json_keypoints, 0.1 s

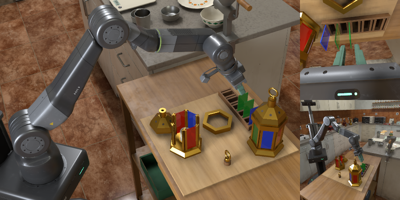R 653 445 960, 31 28 -91, -66 75 0, 22. Base. Camera 811 -728 1976, -30 68 -67, 94 33 -8
{"arm": {"points": [615.2, 411.2, 1069.1, 666.5, 428.8, 960.0, 639.1, 460.2, 960.2]}, "base": [0.0, 0.0, 0.000]}

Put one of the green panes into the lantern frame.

{"arm": {"points": [616.3, 412.8, 1065.4, 667.7, 430.8, 956.5, 639.9, 461.9, 956.5]}, "base": [0.0, 0.1, 0.000]}
